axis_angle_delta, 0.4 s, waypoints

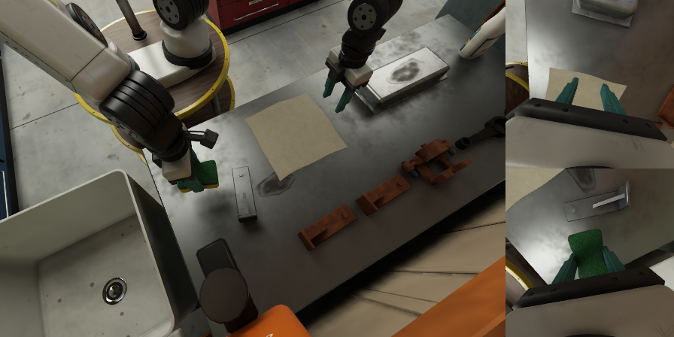R 560 -23 107, 4 5 -100, 96 -29 2, 55. L 523 420 85, 0 0 -100, 100 -1 0, 52. Camera 815 13 629, -36 17 -92, 47 88 -3

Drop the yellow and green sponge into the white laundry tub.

right position: -0.5 -10.1 0.0; rotation: -0.23 0.13 0.96 7.4; gripper: 5.4
left position: 0.0 -1.4 -0.4; rotation: -0.94 0.08 -0.32 0.2
